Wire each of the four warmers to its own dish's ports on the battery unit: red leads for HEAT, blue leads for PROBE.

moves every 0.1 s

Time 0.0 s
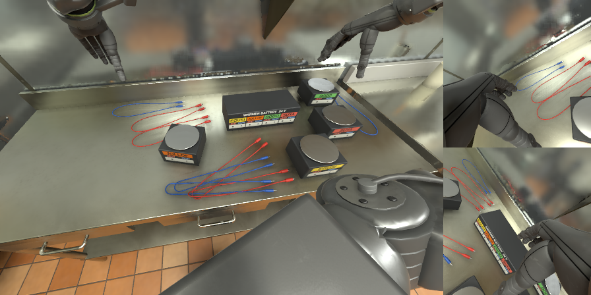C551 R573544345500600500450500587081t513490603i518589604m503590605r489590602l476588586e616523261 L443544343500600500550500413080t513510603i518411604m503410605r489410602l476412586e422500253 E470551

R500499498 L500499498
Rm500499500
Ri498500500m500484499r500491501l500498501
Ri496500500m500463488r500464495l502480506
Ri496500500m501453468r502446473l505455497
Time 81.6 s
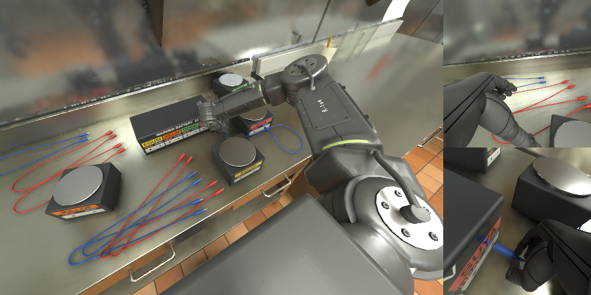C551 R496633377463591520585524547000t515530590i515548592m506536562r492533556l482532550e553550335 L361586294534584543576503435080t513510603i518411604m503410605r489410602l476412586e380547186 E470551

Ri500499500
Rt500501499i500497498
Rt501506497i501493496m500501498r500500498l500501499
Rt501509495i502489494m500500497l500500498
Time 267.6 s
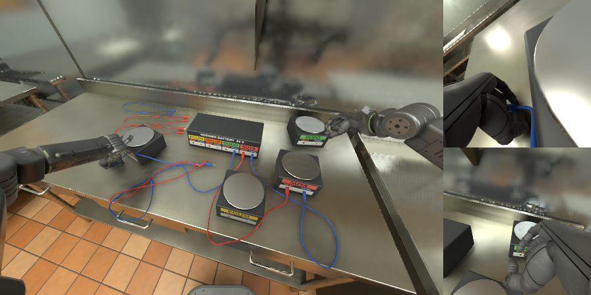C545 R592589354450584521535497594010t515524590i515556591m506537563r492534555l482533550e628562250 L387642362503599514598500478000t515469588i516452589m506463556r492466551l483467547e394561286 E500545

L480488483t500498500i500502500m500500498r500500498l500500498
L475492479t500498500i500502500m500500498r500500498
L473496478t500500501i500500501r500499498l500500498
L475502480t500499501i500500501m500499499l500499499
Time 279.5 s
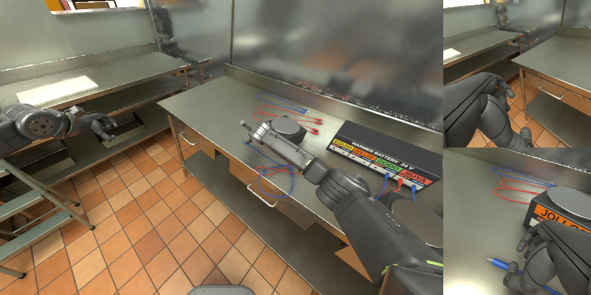C545 R539633391465589529572505569010t515524590i515556591m506537563r492534555l482533550e577589296 L413589356551584520533502406034t513493593i513429594m505463562r492466555l482467550e375551252 E500545

hold
hold
R497505501500499500500
R493510502500498500500e489499504
R491516503
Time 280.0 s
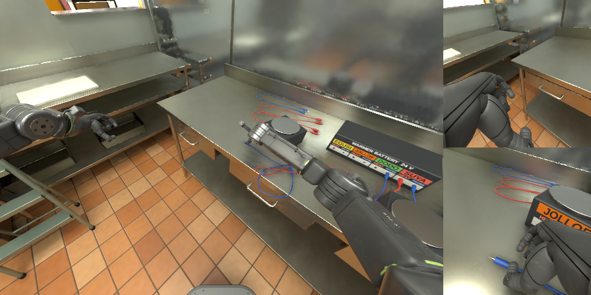C545 R538634391465589529572505569010t515524590i515556591m506537563r492534555l482533550e576590297 L413589356551584520533502406034t513493593i513429594m505463562r492466555l482467550e375551252 E500545

R493519503
R496519501501499500500
R499516500
R500510499
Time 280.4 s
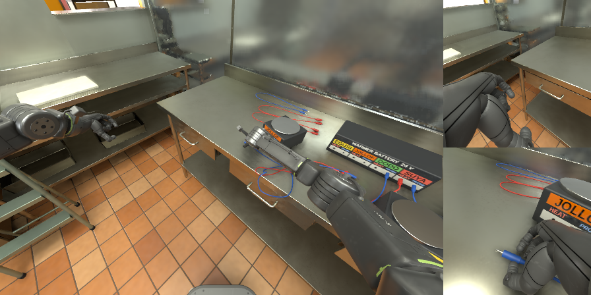C545 R536641392465589529571505570010t515524590i515556591m506537563r492534555l482533550e573591297 L413589356551584520533502406034t513493593i513429594m505463562r492466555l482467550e375551252 E500545

R501505499
hold
Ri499500501
hold
hold
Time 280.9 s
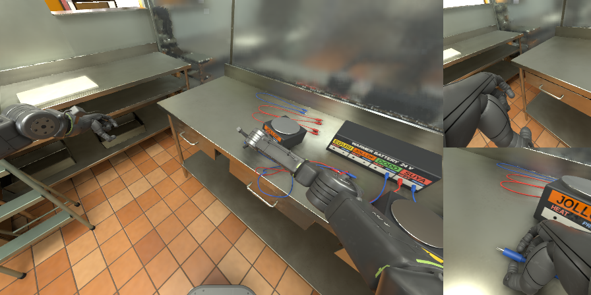C545 R536642393465589529571504571010t515524590i515555591m506537563r492534555l482533550e572591297 L413589356551584520533502406034t513493593i513429594m505463562r492466555l482467550e375551252 E500545

R501501498t500504501i500496501
R501500498
R501500498499500501500t500504500i501496500
Ri501495500
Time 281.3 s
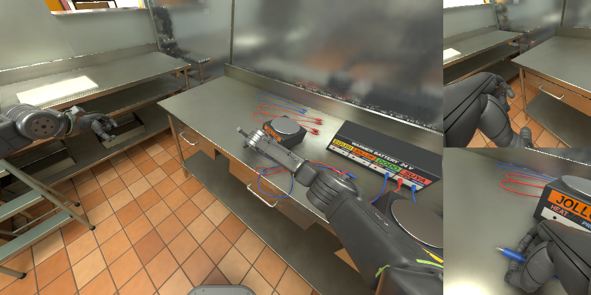C545 R536642392465589529571505571004t515527591i515552591m506537563r492534555l482533550e572591297 L413589356551584520533502406034t513493593i513429594m505463562r492466555l482467550e375551252 E500545

R501497499
R501493499t500501500i500496501
R501487499t500499499i500500499
R501480499t500502498i500497498m500500498r500500499l500500499
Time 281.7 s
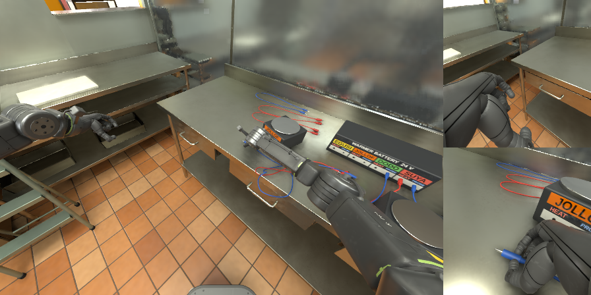C545 R536641392465589529571505571002t515528591i515549592m506537563r492534555l482533550e573591297 L413589356551584520533502406034t513493593i513429594m505463562r492466555l482467550e375551252 E500545

R501473498t500503498m500500497r500500497l500500498
R501469498t500502499i500498499
R501476498t500503499i500497499m500500497l501500498
Rm500500497r500500498l501500498
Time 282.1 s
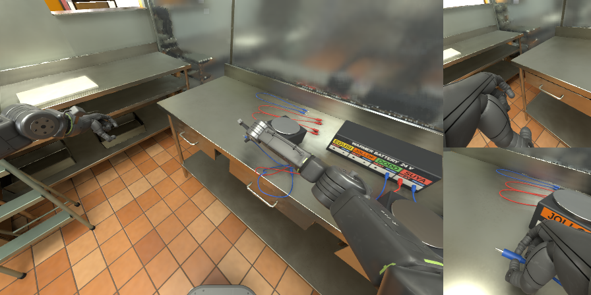C545 R536632392465589529571505571002t515528590i515548591m506537559r492534553l482533548e575589297 L413589356551584520533502406034t513493593i513429594m505463562r492466555l482467550e375551252 E500545

Rr500500498
Rt501504499m500500497r500500498l500500498
R501498499r500501498
Ri501497499l500501499
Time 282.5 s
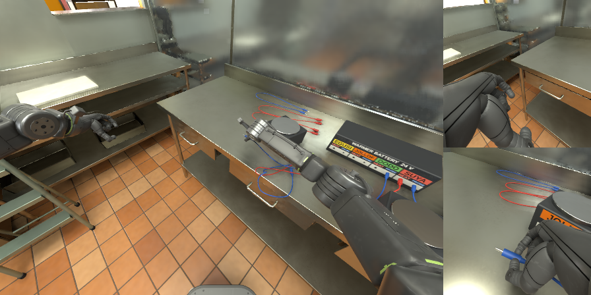C545 R536631392464589529571506571001t515529590i515548591m506537556r492534550l482533545e575588297 L413589356551584520533502406034t513493593i513429594m505463562r492466555l482467550e375551252 E500545

hold
hold
Rt500503499i500496498r499501499l500501499
hold
